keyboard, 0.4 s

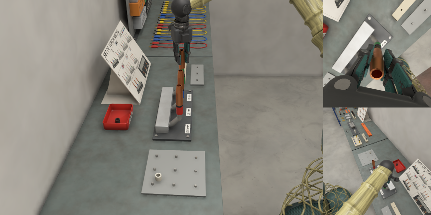R 60 657 1309, -1 100 0, 95 1 32, 25. Base. Camera 879, -3 58 82, 100 5 0

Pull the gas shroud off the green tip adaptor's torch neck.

> r64 s4 x25
